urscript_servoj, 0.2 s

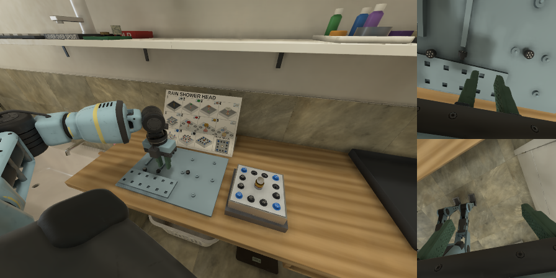R joints 29 115 17 123 -55 96 -143, 315 -386 316, 0 0 -100, 0 -100 0, 110. L joints 116 77 -101 112 89 -84 50, 422 419 88, 0 0 -100, 26 -97 0, 26. Torso joints 450. Base. Head 32 36. Camera 162 47 520, 69 43 -59, 53 -85 0
servoj([0.5135, 2.0043, 0.2941, 2.1525, -0.9675, 1.6708, -2.4948]) # right
rq_move(0) # right
servoj([2.0293, 1.3407, -1.7614, 1.9500, 1.5476, -1.4618, 0.8678]) # left
rq_move(194) # left
set_torso([0.450])
set_base([0.000, 0.000, 0.0000])
set_head([0.5593, 0.6272])

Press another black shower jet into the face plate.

servoj([0.5126, 2.0055, 0.2946, 2.1527, -0.9675, 1.6704, -2.4946]) # right
servoj([2.0027, 1.4422, -1.7481, 1.8986, 1.5358, -1.4561, 0.7176]) # left
